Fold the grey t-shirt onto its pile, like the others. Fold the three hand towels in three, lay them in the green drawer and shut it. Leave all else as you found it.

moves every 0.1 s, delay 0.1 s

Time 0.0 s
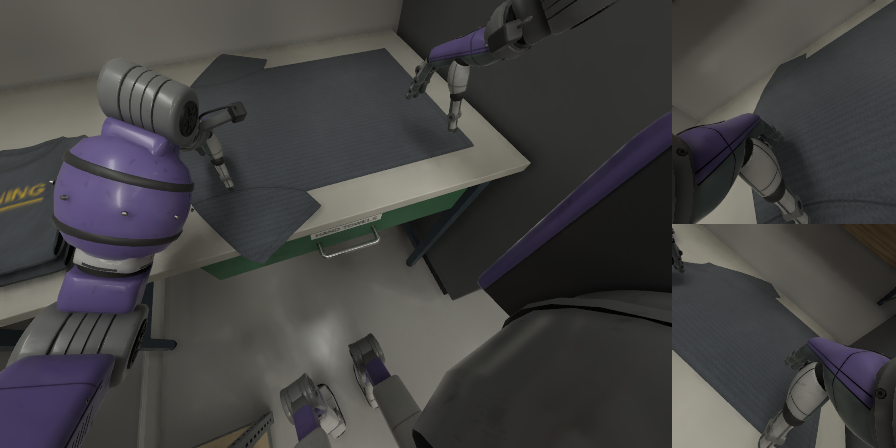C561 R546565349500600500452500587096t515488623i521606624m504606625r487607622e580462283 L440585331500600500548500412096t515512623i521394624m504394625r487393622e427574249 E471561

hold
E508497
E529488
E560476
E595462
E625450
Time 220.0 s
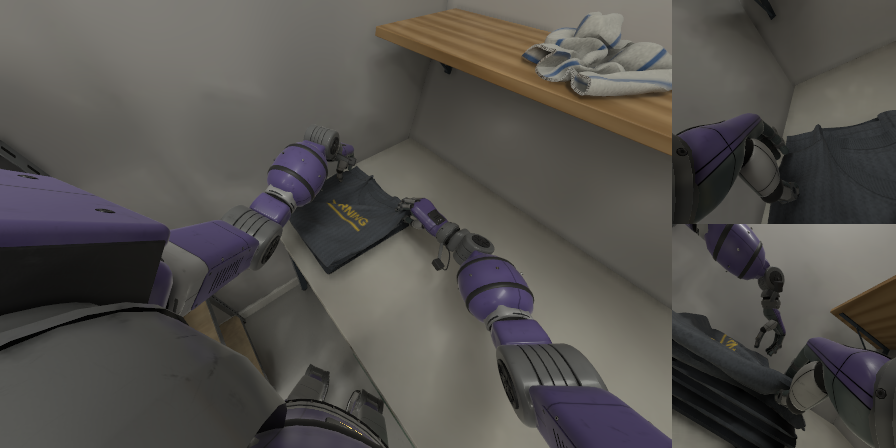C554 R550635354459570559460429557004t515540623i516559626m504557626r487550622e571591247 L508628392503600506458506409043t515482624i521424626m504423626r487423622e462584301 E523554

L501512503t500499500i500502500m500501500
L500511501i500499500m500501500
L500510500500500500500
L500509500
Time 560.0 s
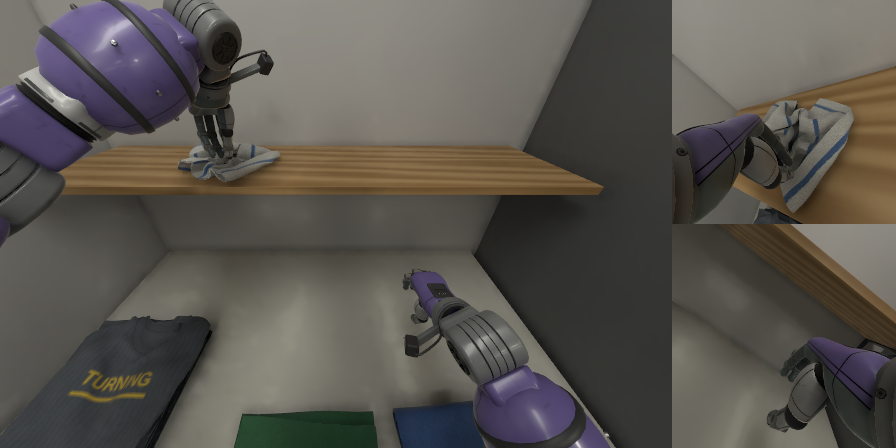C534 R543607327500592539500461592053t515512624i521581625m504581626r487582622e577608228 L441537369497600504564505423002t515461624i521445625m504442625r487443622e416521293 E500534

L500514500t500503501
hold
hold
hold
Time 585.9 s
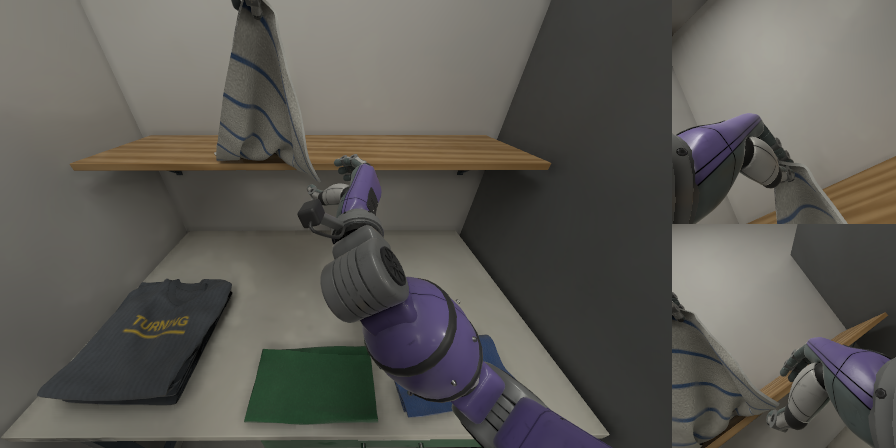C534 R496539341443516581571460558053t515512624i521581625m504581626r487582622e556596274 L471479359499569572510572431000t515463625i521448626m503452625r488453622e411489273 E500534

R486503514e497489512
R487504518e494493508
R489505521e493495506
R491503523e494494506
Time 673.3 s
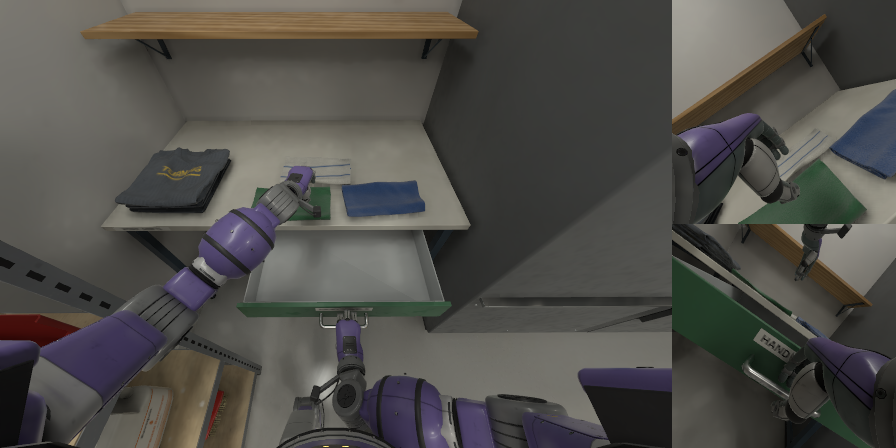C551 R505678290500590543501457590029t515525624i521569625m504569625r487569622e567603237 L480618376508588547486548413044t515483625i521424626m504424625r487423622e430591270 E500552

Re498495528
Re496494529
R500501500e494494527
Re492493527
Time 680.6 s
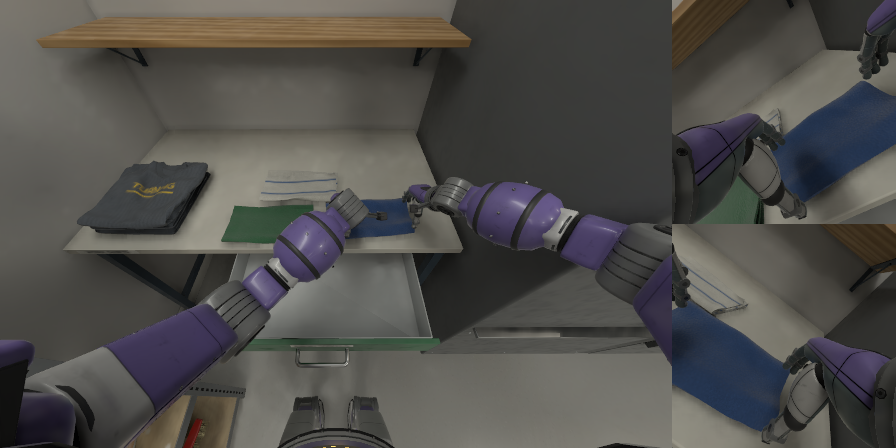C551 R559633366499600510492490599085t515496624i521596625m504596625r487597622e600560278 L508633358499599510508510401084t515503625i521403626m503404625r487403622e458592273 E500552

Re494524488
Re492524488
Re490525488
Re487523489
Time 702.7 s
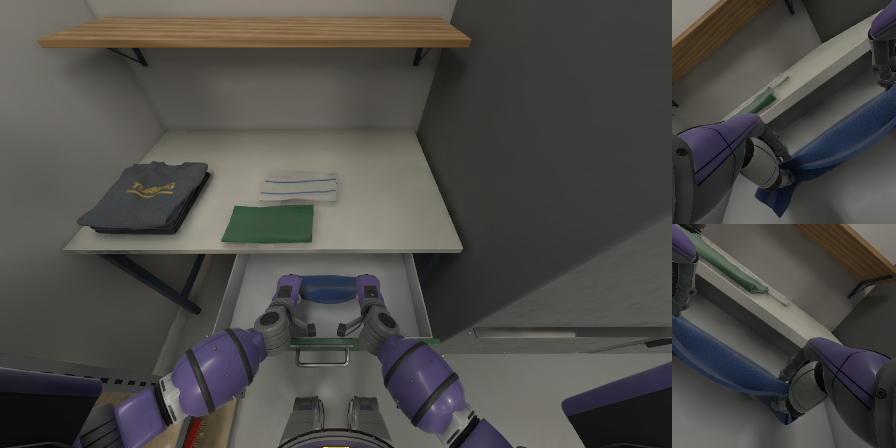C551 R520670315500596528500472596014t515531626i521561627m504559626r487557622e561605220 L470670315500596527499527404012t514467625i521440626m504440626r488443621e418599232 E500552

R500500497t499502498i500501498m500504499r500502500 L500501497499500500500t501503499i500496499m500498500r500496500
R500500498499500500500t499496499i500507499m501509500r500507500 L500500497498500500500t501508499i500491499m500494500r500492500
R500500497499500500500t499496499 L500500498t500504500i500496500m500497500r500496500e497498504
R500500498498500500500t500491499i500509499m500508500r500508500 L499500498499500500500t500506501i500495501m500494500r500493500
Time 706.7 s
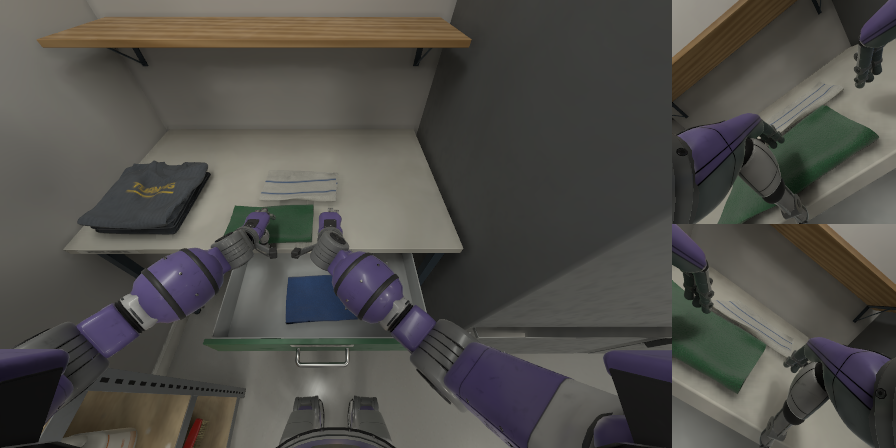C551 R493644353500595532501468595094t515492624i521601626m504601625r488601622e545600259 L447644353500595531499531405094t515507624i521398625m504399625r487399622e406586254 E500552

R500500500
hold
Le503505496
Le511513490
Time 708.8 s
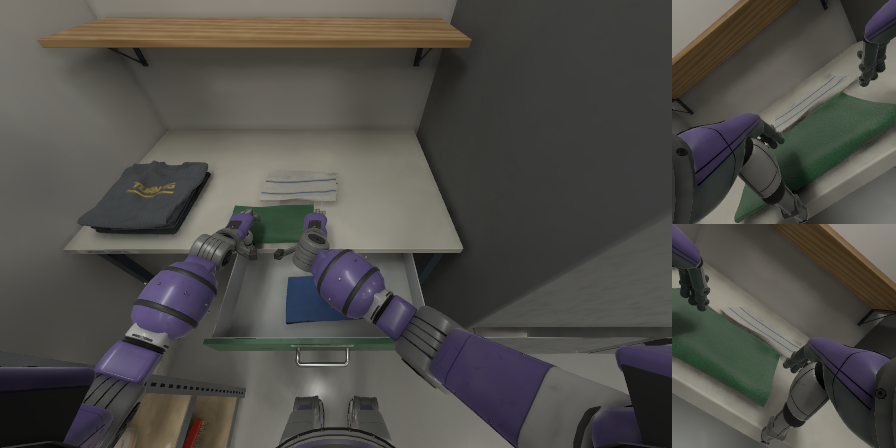C551 R481646353500595532501468595088t515496625i521598627m504599625r488601622e538597265 L433646353500595532499532405092t515506624i521400625m504400625r487399622e417596242 E500552

R481505500t500501500i500506498e487489512 L477505500501499500500
R484507500t500504500i500503499m500498500e489490511 L481507500
R488508500t500509501i500498500m500497500e490491508 L486509500
R491509500t500497499i500503498m500501500e491493506 L489509500
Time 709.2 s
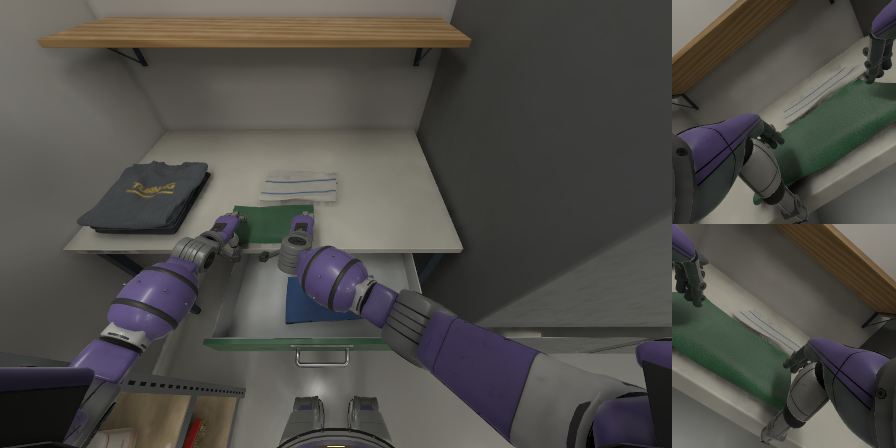C551 R473648353501595532500468595087t515497625i521599626m504599625r488600622e532592270 L423648353500595533500533405091t515506624i521401625m504400625r487399622e411593243 E500552

R494508500e492494504 L492508500
R495510500t500493499e493495503 L494510500
Re496497502 L497506500
hold
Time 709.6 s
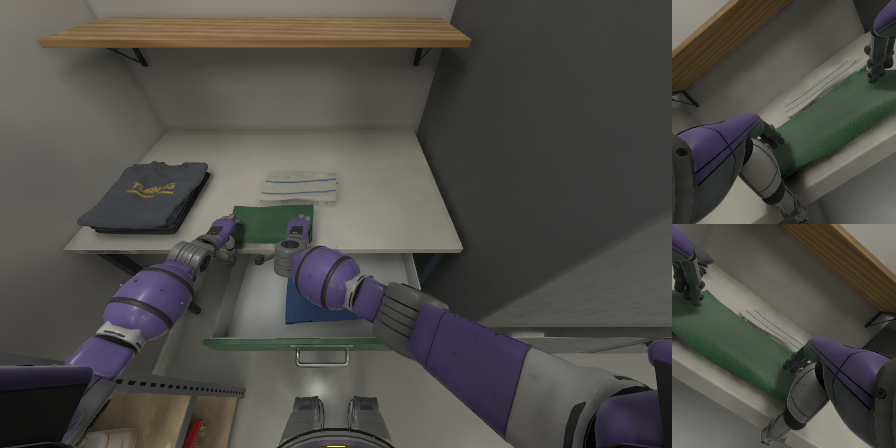C551 R470652353501595532500468595089t515495624i521597627m504600625r488600622e528590272 L419652353500594533500533406091t515506624i521401625m504400625r487399622e410592244 E500552

hold
hold
hold
hold
R500503500 L501502500
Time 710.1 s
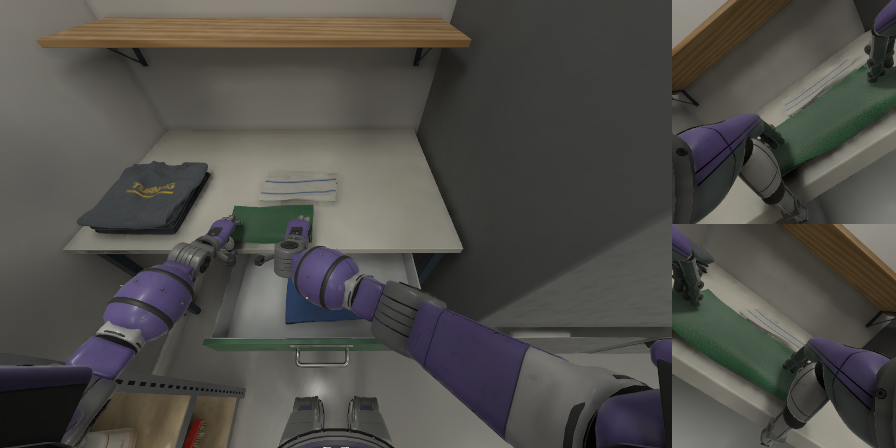C551 R469652353501595532500468595090t515494624i521597627m504600625r488600622e528589272 L418652353500595533500533405091t515506624i521401625m504400625r487399622e410592244 E500552

R500505500501500500500e499497502 L501505500
R499506500e498496504 L500506500
R500505500e499496504 L500505500
Ri501505498 L500504500
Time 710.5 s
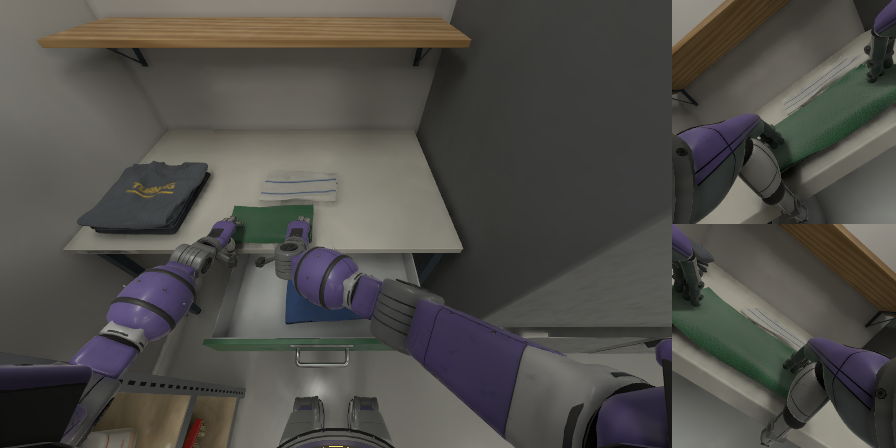C551 R469654353501594533500467594090t515494624i521598627m504600625r488600622e527588273 L419654353500594533500533406091t515506624i521401625m504400625r487399622e411593244 E500552

Ri501505498 Li501500500
Ri501505497
Ri501506496
R500501501i500503496m500499500 Lm500501500
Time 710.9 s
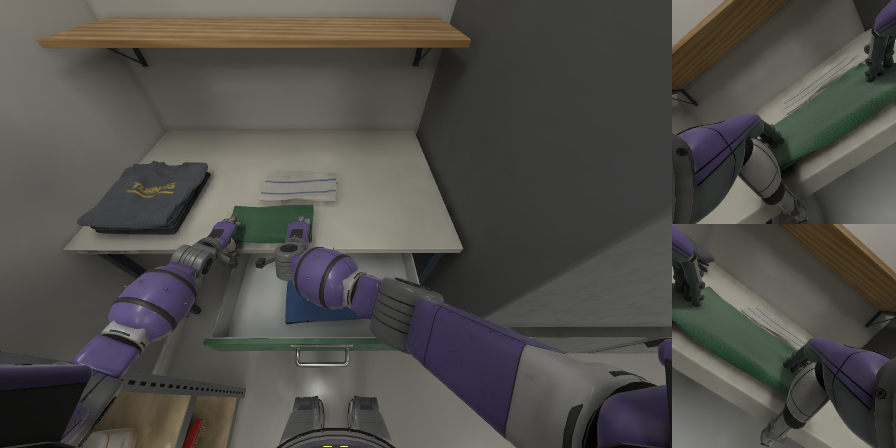C551 R469654353501594533500467594092t515494624i521601626m504601625r488600622e527588274 L419654353500594533500533406091t515506624i521400625m504400625r487399622e411593244 E500552

R500502501
Ri500498501 L500502500m500501501
Ri500497503m500499501
R500501500
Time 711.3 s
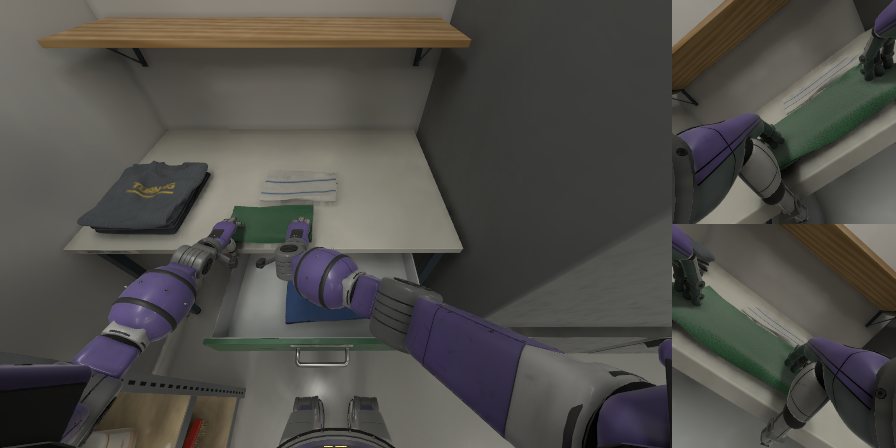C551 R469655353501594533500467594093t515494624i521603623m504600625r488600622e526588274 L419655353500594533500533406091t515506624i521400625m504400625r487399622e411593244 E500552

Ri500497502 L500502500
Rm501498500
Ri500497501 Lm500502500
R504501501e506499504 L504502500
R508501501e512499506 L508501500r500501500
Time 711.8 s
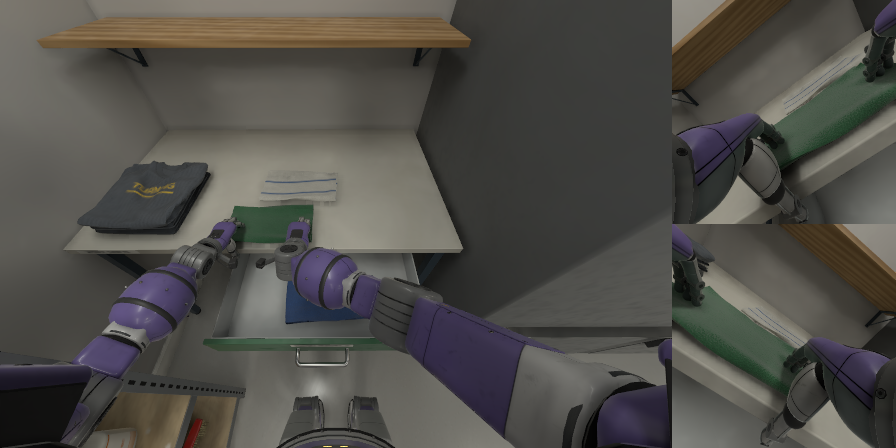C551 R469655353501594533500467594091t515494624i521601625m504600625r488600622e526588274 L419655353500594533500533406091t515506624i521400625m504400626r487399622e411593244 E500552

R512501501e516500506 L512501500
R514502500i499498500e517501505 L514502500
R516502500m499499500e519500506 L516502500i500501500
R518501500e520499507 L517501500
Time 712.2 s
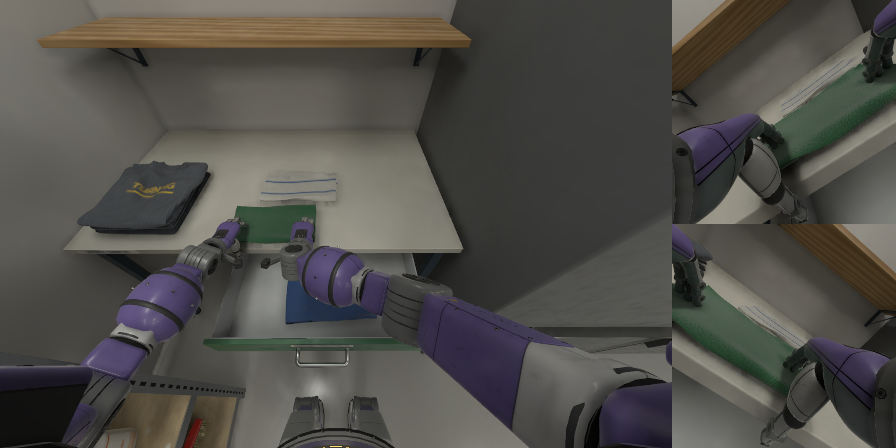C551 R473655353501594533500467594091t515494624i522600626m505600625r488600622e532588276 L423655353500594533500533406091t515506624i521400625m504400625r488400622e414595244 E500552

R520501501e522500505 L518501500
R521502501m499499501e522501502 L520502500i501501501
R523502500 L522502500i501501501
R525501500 L524501500
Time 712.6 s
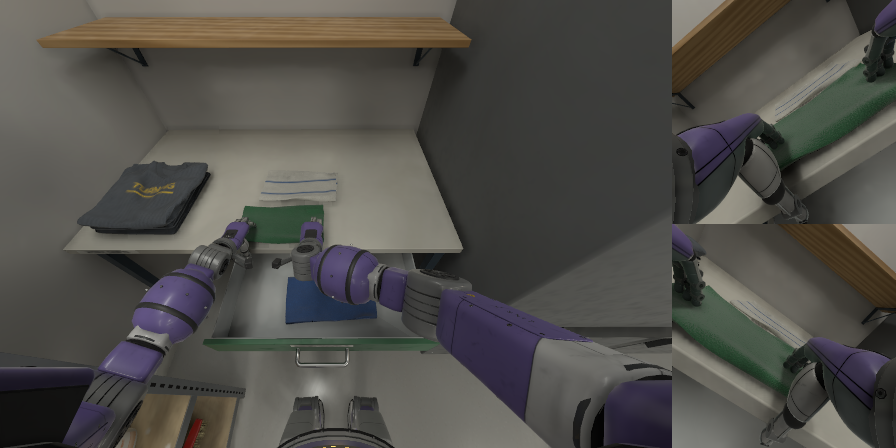C551 R480655353501594533500467594090t515494624i521599625m504600625r488600622e540588278 L430655353500594533500533406091t515506624i521400625m504400625r487400622e419598243 E500552

R527502500 L526502500
R525502500m500499500 L525502500
R518502500499500500500 L517502500
L507501500i501502500
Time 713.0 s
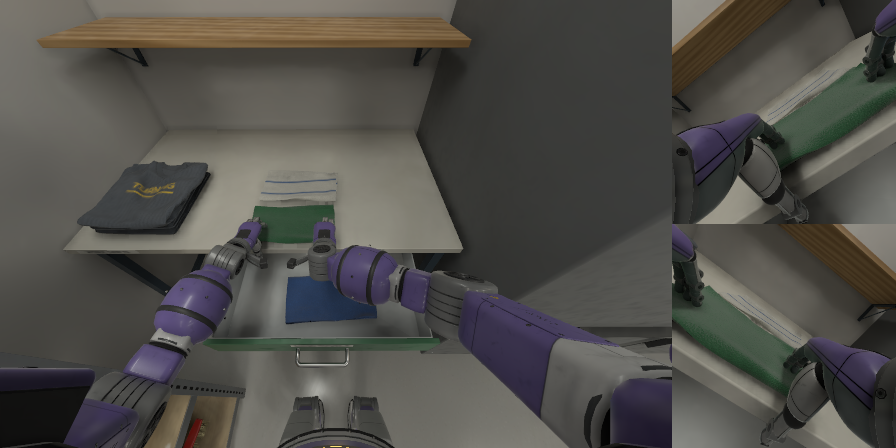C551 R490655353501594533500467594090t515494624i521599625m504599626r488600622e550589277 L439655353500594533500533406091t515506624i521400626m504400625r487400622e426601242 E500552

hold
hold
R511502501 L510502500
R520502500 L519502500
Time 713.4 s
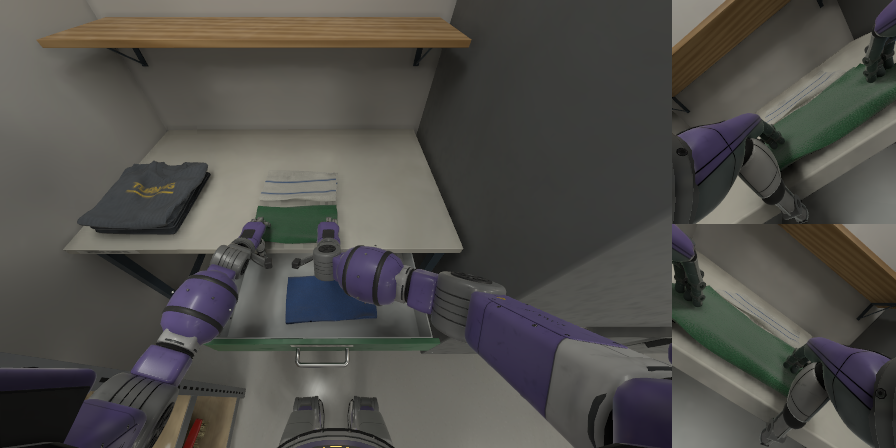C551 R492655353501594533500467594090t515494624i521599625m504599626r488600622e552589277 L441655353500594533500533406091t515506624i521400625m504400625r487400622e428601242 E500552

R525502500 L524501500
R525502500i500499501e522497499 L525501500m500501500
R525502501e521496500 L524502500
R525501501 L524502500e513502502
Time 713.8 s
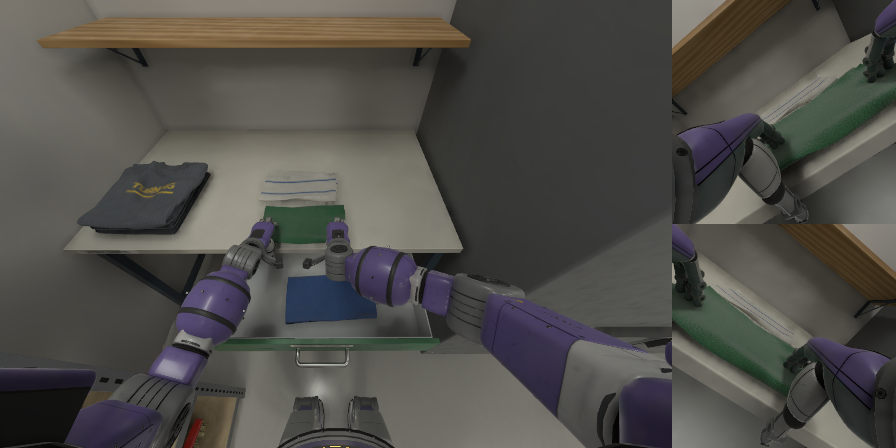C551 R500655353500594533500467594091t515494624i521600625m504600625r488600622e559589276 L449655353500594533500533406091t515506624i521401625m504401625r487400622e434603242 E500552

R525502500m500500499 L524502500e508501503
R525502500 L524501500i501501500e506500504
R525502500 L524502500e506500504
R525501500i499498500 L524501500e506500505
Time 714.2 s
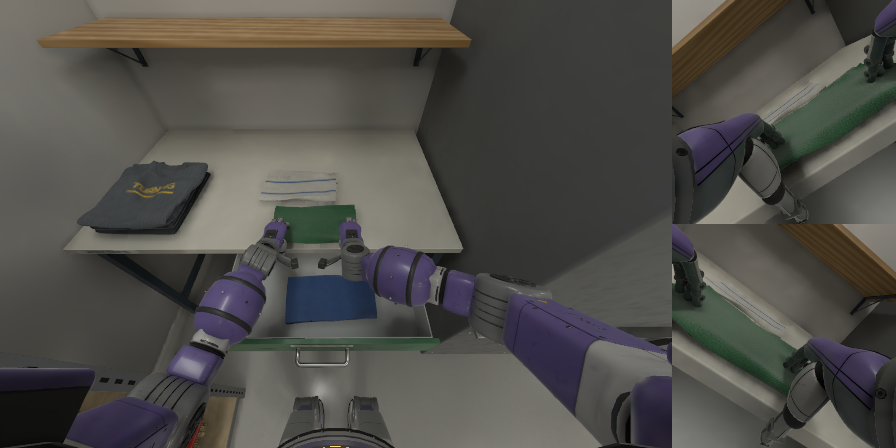C551 R509655353500594533500467594091t515494624i521600626m504600625r488600622e568588275 L459655353500594533500533406091t515506624i521401625m504400625r487400622e439604243 E500552

R525502500m500499501 L524502500e505500506
R524501500 L524501500e505499506
R525501500i499498500 L523501500i500501501e505499507
R524502500 L523501500e504499507
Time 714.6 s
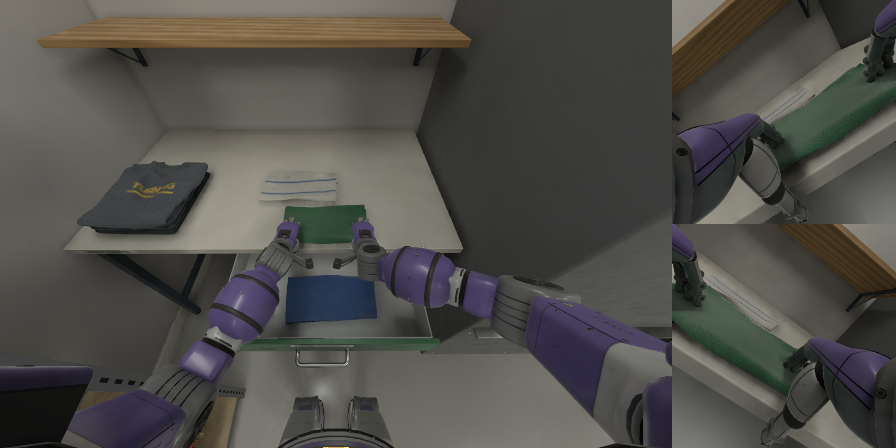C551 R519655353500594533500467594091t515494624i521600626m504600625r488600622e575586274 L468655353500594533500533406091t515506624i521401625m504400625r487400622e441604245 E500552

R516502500m499499501 L515502500
Li500501500
Ri500498500
hold
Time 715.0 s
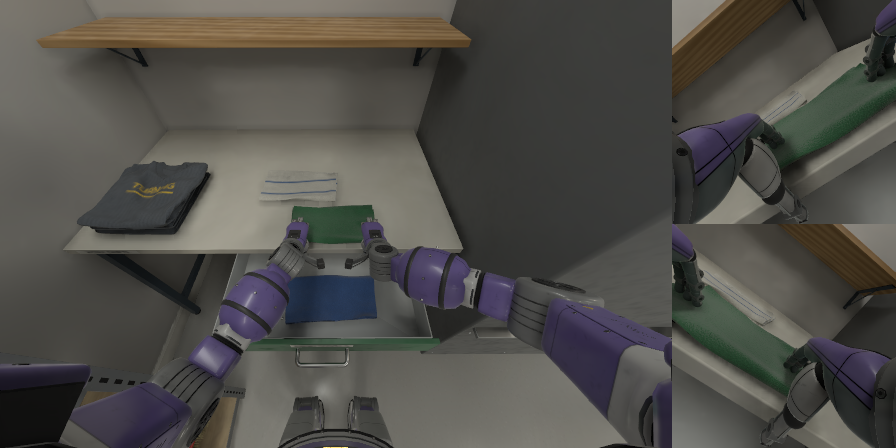C551 R525654352500594533500467594091t515494624i520600625m504600626r488600622e580585272 L474655353500594533500533406091t515506624i521400626m504400625r487400622e443604246 E500552

Rt500502500i500497500m500498500r500498500 Lt500497500i500503500m500503500r500502500
R501502499500500500500t500504501i500497501m500500499r500494500 L500501499500501500500t500495501i500503501m500502500r500506500
R501502498501500500500t500509501i500494501m500498499r500494500 L500501497501501500500t500498500i500503500m500502500r500502500e495499499
R500501496502500500500t500503500i500496501m500496500r500497500 L500502496502500500500t500497501r500505500e493499498
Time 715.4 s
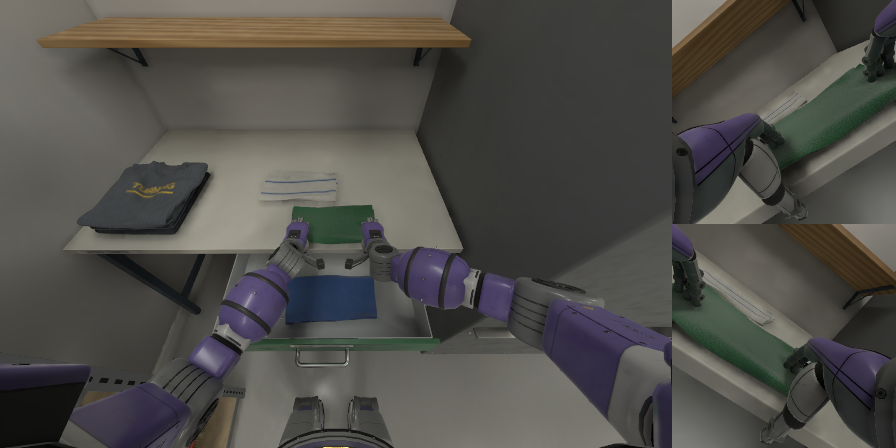C551 R525655352500594534500466594088t515497625i521599625m504600625r488597622e580585272 L474655352500594534500534406087t515503625i521401625m504401625r487403622e443604246 E500552

R500501496t500503501i500495501m500498501r500497500 L500501496502500500500t500490501i500507501m500504500r500504500e494499498
R500502496501500500500t500512501i500490501m500495501r500497500 L500502496501500500500t500497499i500504500m500505500e495500498
R500501497502500500500t500501499i500496500m500495500r500496500 L500501497502500500500t500499499i500506500m500506500r500504500e495500498
R500502496502500500500t500498499i500497500 L500502496502500500500t500501499m500506501e498501496
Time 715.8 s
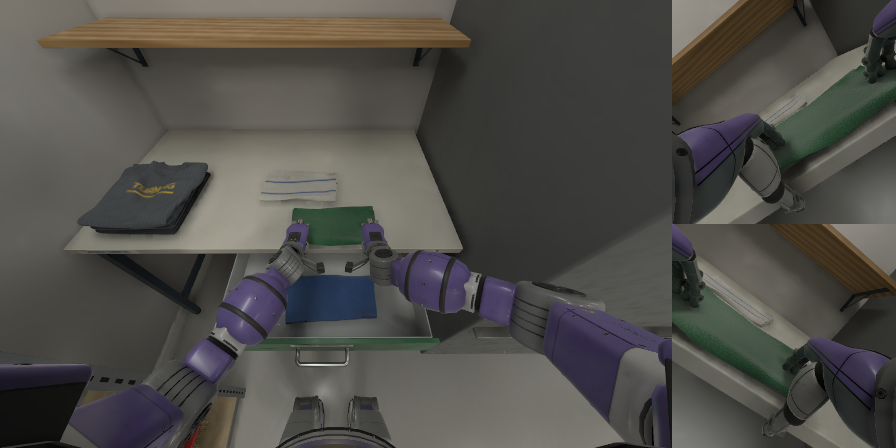C551 R525655351500593536500464593075t515506626i521594626m504597626r488593622e580586271 L474655351500593537500537407077t515497625i521404625m504404625r488406622e440604245 E500552

R500501496503500500500t500495499i500497500m500495500r500497500 L499501496502500500500t500497499i500506500m500506500r500504500e500501494
R500501496503500500500t500501499m500495500 L499501496503500500500t500496500i500506500m500505500e500501494
R500502496503500500500t500502500m500495500r500496500 L499501497503500500500t500493501i500506501m500502500r500505500e498501495
R500502496503500500500t500502500i500497500m500495500 L500502496503500500500t501483500i500511501m500506500r500506500e499501495
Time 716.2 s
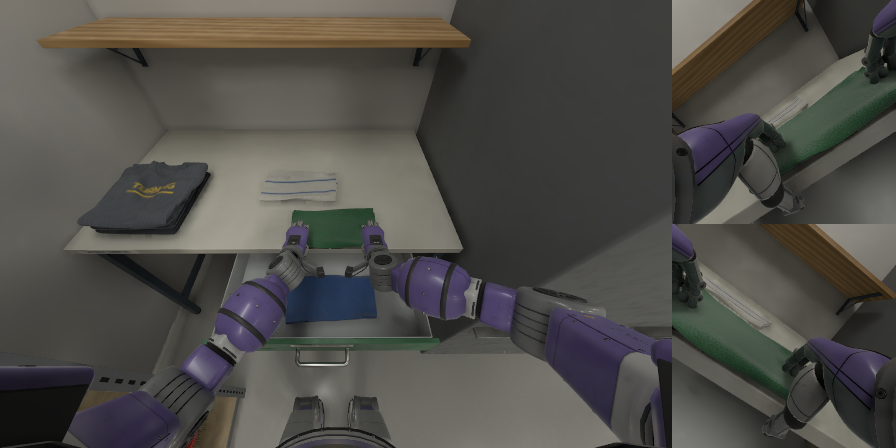C551 R525655350500591540500460591074t515504625i521592626m504593625r488590622e580587269 L474655350500591541499541409071t515495624i521409625m504409625r488410621e440604243 E500552

R500501496503500500500t500504500i500497500m500495500r500495500 L500502496503500500500t500496500i500506500m500505500e501501493
R500501496503500500500t500503500i500497500m500495500 L499501496503500500500i500504500m500505500e502501492
R500502496504500500500i500494500m500495500r500495500 L499502496504500500500t499503500i500504500m500505501r500504500e502502493
R500501496504500500500t500503500i500496500m500495500 L499502496504500499500i500505500m500505500e501502493
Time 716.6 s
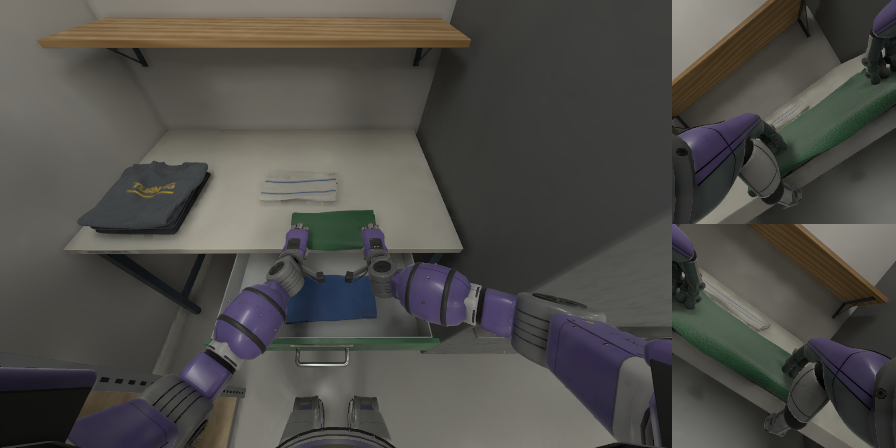C551 R525655349500589545500455589068t515507625i521589626m504589625r488585622e580588267 L474655349500589545499545411060t515489624i521414625m504413625r488415621e440604241 E500552

R500501496505500500500i500494500m500495500r500495500 L500502495504500499500t500496500m500505500r500505500e501501493
R501501496505500500500m500495500 L500501496505499500500t500497500i500504500m500505500e503501493
R500502495506500500500t500505500i500494500m500495500r500495500 L500502496506499500500t500496500i500505500m500505500r500505500e504501492
R500502495506501500500t500503500m500495500r500497500 L499503495506500500500t500497500i500505500m500505500e504502491
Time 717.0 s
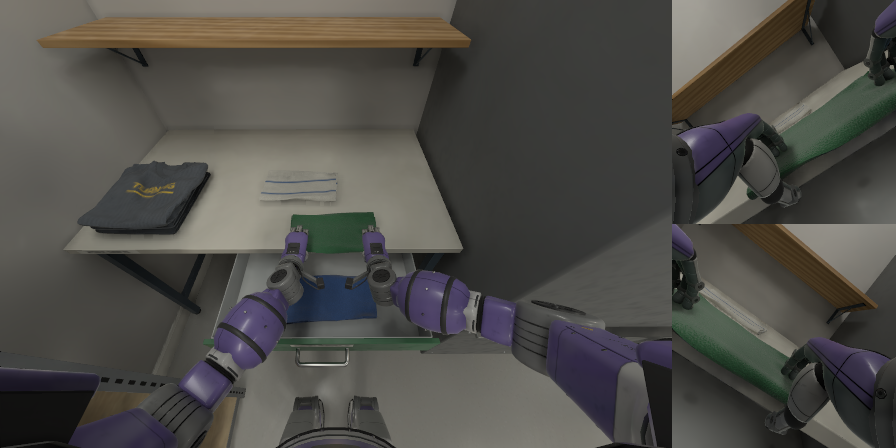C551 R525655347500586551500449586060t515509625i521584626m504584625r488580622e580589265 L474655347500586551500551414053t515486625i521417625m504418625r488419622e441605238 E500552

R500501496506500500500t500503500m500495500 L499501495506500500500i500505500m500505500e504501492
Rt500504500i500495500m500495500 L500502497504500500500t500496500i500503500m500502500r500504500
Rm500495500 Lt501490498i500506499m500504499r500504500
Rt500500499i500499500m500499500r500499500 Lt500499500i500501500m500501500r500502500
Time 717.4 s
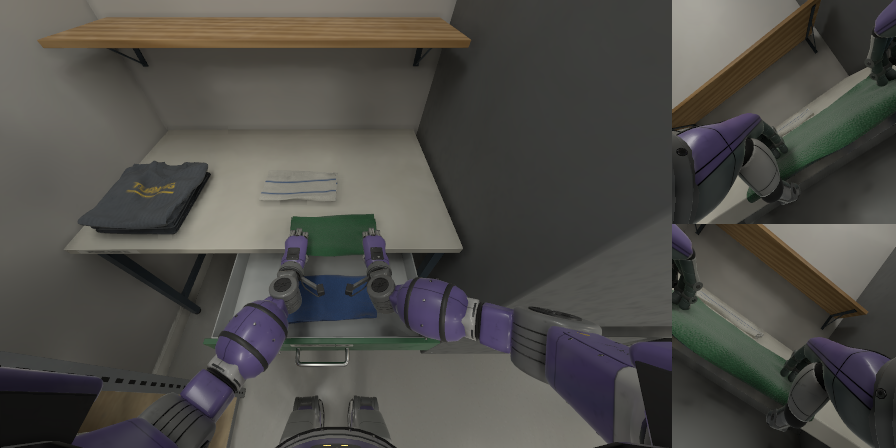C551 R525655346501582557500443582052t515514625i521580626m504580626r488578622e579591263 L474655346500582557500557418046t515482625i521421626m504421626r488423622e442605235 E500552

Rt500507499i500495499m500496499r500496500 Lt500503500i500502500m500502500r500499500
Rt501513498i500492499m500494499r500495500
Rt501516498i500490499m500493499 Lt500503500
Ri500491499m500494499r500496500 Li500503500m500502500
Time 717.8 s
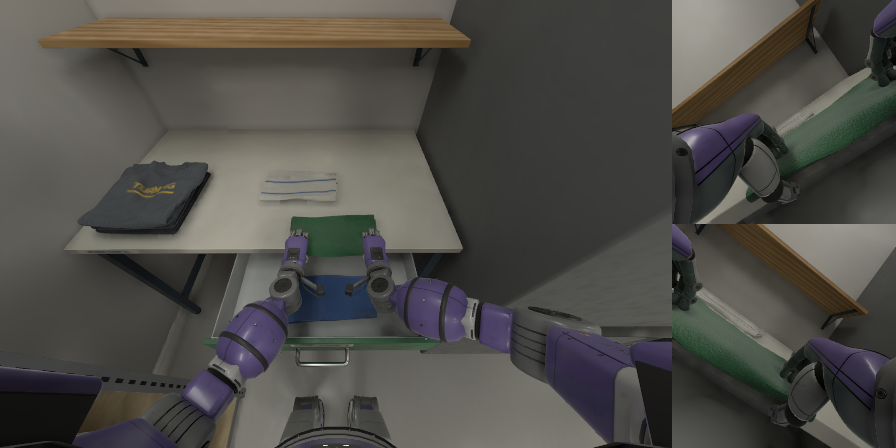C551 R525655346501582557500443582039t516523623i521576625m504577625r488574622e579591263 L474655346500582558500558418046t515483624i521422625m504422625r488422622e442606235 E500552

Rt500504499m500495499r500495500 Lm500503500
Rt499498501i500495500m500495500r500495500
R500502499t499496501i500497500r500496500 Li501503500
Rt499495501r500497500
Rr500496500 Lm501503499
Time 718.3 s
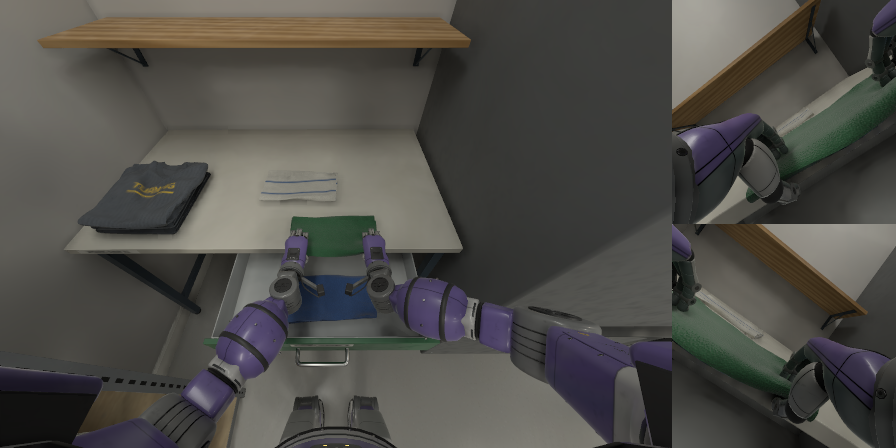C551 R525655346501582557500443582030t516528623i521572625m504573625r488570622e579591263 L474655346500582558500558418046t515483624i521422626m504422626r488422622e442606235 E500552

Rt500497501
Ri500498500 Li500503499
L500501500i500504499r500501500
R500503498501500500500t500499500r500499499 L499501499501500500500t500497500i499503500m500501500r500506500
R500503497504500500500t500499500i500499500m500499500r500501499 L499502497504500500500t501490499i499506500m500503500e500501497
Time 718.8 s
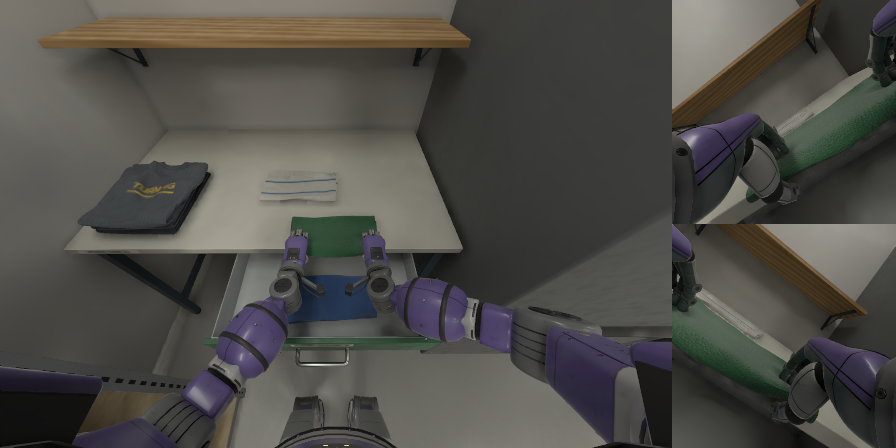C551 R525655346501582557500443582035t515523624i521573625m504573625r488568622e579591263 L474655346500582558500558418045t515483624i522423625m505423625r488422622e442606235 E500552

R500504495507501500500t500498500r500504499 L500503496506500500500t501481496i499511498m500505499e497500498
R500504495507501500500t500499500r500503500 L500503496507500500500t502472492i499518496m500509498r500504500e494500501
R500503495507500500500t500503500i500497500r500497500 L500502496508500500500t502476493i500518496m500510498r500505500
R500502496507500500500t500508499i500495499m501496499 L499503496508500500500t501487497r500506500
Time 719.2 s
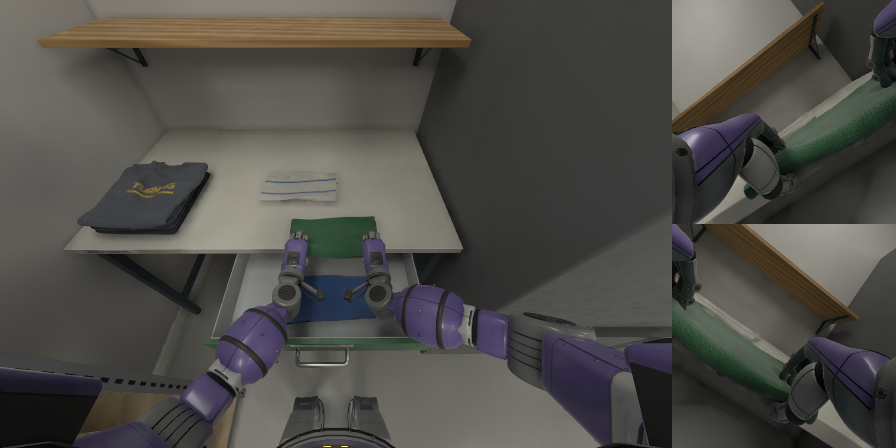C551 R525655345501577564500436577037t515522624i521574626m504574626r488572621e578593261 L474655345500577564500564423023t516466621i521429624m505427624r488427622e442605234 E500552

R500502496508500500500t501513498i500492499m501495499 L499503496508500500500t500498500i500510498r500506500
R500503497508500500500t501514497i500490498m500494499r500497500 L500504496507500500500t499504502i500507499m500504500r500506500
R500503497508500500500t501512497i500490498m500494499r500497500 L500504496507500500500t499508503i500505500m500503501r500505500
R500502497508500500500r500496500 L500504497507500500500t499505502r500505499
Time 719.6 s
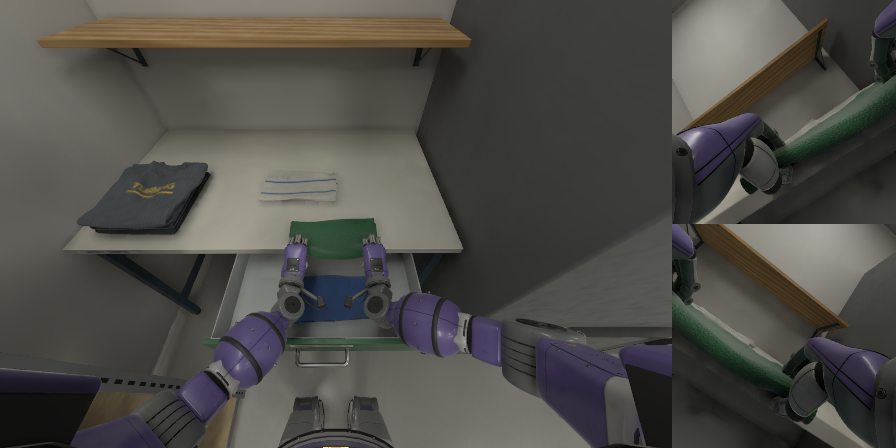C551 R525655344501570572500428570024t516532623i521570625m504571625r488568622e575594260 L474655344500569572500572431012t516460620i521433624m504431624r488432622e439605236 E500552

R500502497505500500500t500502500i500494499r500496500 L500503498505500500500t500504502i500504500
R500502498502500500500t499497501r500496500 Lt500503502r500505499
R500502499t499495502i500498500m500498500 Lt500504502i500503500
Rt499495501 L499503499500501500500r500505500
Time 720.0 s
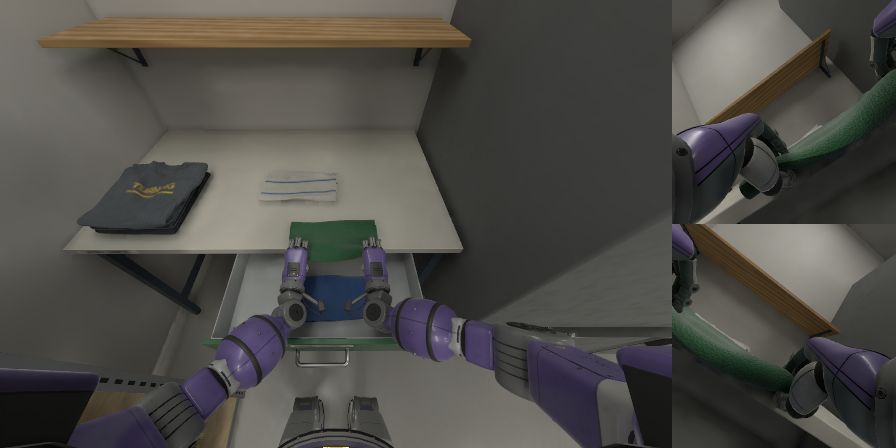C551 R525655343501564577500423564016t516537622i521567625m504568625r488565622e573596259 L474655343500563577500577437018t516466623i521433625m504432625r487435622e438605238 E500552

Rt500496501r500497499 Lm500502500
Rt500497501i500498500 Lr500505499
Rt500497501i500499500m500499500 Lt500501500r500503499
Lr500504499
Lm500502500
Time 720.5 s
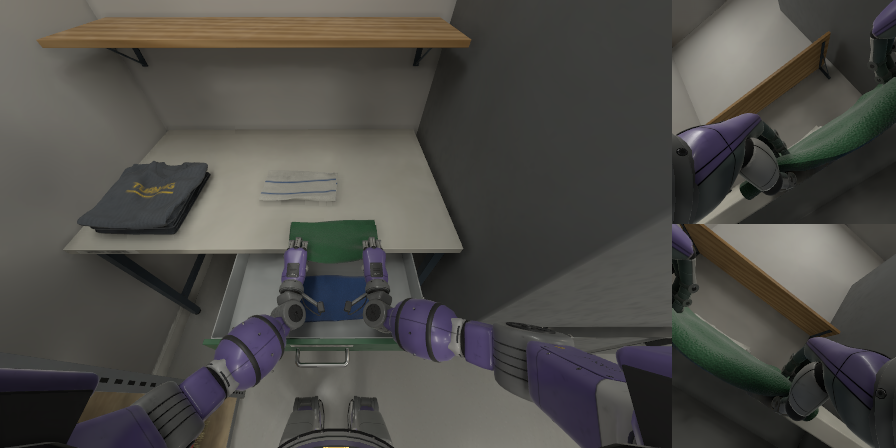C551 R525655343501563577500423563023t515529624i521567625m504568625r487564622e573596259 L474655343500563578499578437022t515470624i521433626m504433625r487436623e438604238 E500552

Lt500501500r500503499
Rt500502500i500498500m500498500 L500502500
R500500501i500497500 L500500500t500501500i500502499r501501499
R500498501t501506498i500495499m500497499 L500499500r501503499
R500497501t501512497i500492498m500495499r500497500 L499498500t500496499i500504499m500502499
R500497500t502519494i500488497m500493498r500497500 L499497501t501489497i499508498m500504498
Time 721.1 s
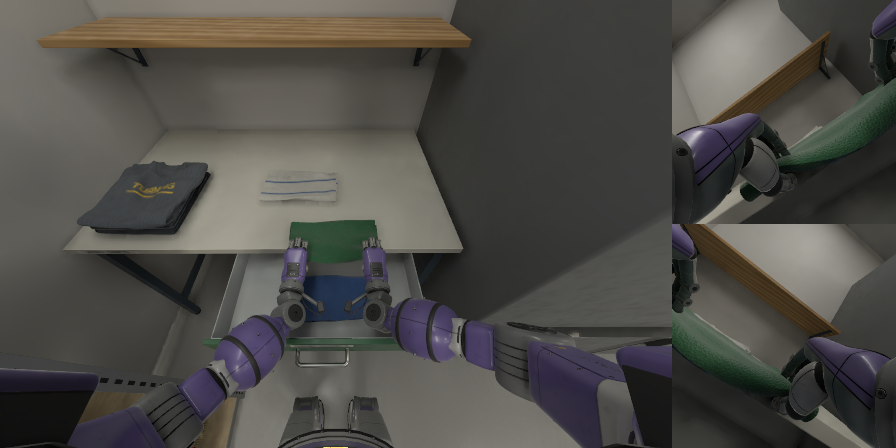C551 R525654343501564577500423564021t515531624i521566625m504567625r487564622e573596259 L474654343500563578499578437022t515471624i521434625m504433626r488436622e438604238 E500552

R501497500t502524490i499484495m500491497 L499497500t502479493i499513496m500506497r500504498
R501497500t502521491i499485495m501492497r500497500 L500497500t503473489i499516495m500508497r500505498
Rt502519491i499484494m501492497 Lm500507498
R500499500r500498500 Lt502482492i500515495
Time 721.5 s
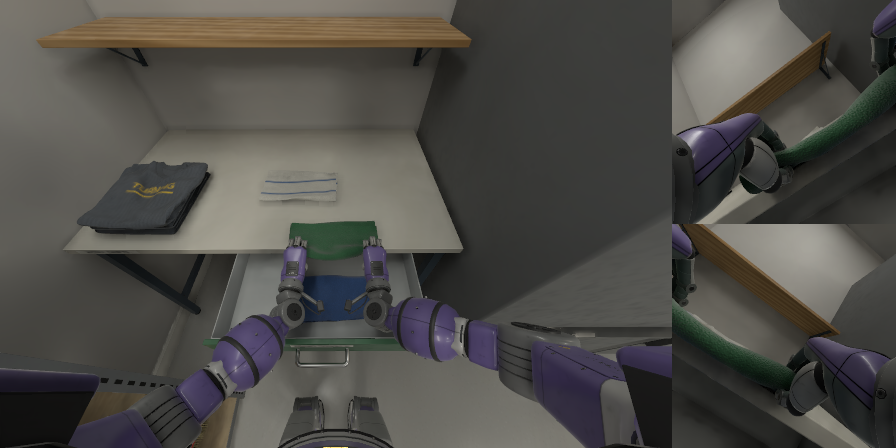C551 R525653343501564577500423564005t516542621i520562624m504562624r487560622e575595259 L474653343500563578499578437006t516459621i521438624m504437624r488439621e437604237 E500552

Rt502519491i500484495m500492498r500498500 L500500500t502481491i500516494m500507498
hold
Ri500483494 Lt502480491i499517494m500507498
Rt502521490i499483494m500492497r500498500 Lm500508497
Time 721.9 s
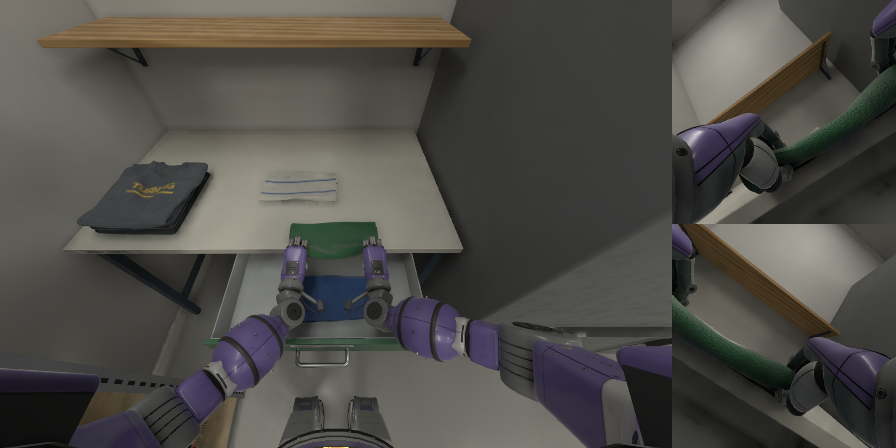C551 R525652343501564577500423564004t516542621i521561625m504561625r487558622e575595259 L474652343500563578499578437005t516458621i521438625m504438624r488441621e437604237 E500552

Rm500492497
R500501499t502521490 Li499518494
Ri499482494m501491497 L500500499
Rt503522490r500499499 Lt502479490
Li499518493m501508497
Rt503523489i500482493m500491496r500498500
